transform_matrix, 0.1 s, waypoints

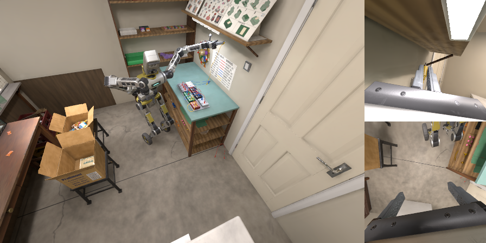R 370 -283 1110, 0 0 -100, 0 100 0, 110. L 419 624 1399, 93 13 33, 14 -99 0, 10. Base. Camera 1193 -726 1882, -47 49 -73, 71 71 2
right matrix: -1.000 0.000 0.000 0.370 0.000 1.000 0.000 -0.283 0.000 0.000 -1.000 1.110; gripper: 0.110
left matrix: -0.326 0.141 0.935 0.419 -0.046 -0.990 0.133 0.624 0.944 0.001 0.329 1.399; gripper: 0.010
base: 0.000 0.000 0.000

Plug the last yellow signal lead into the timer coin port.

left matrix: -0.318 0.154 0.936 0.419 -0.048 -0.988 0.147 0.624 0.947 0.002 0.321 1.399; gripper: 0.000
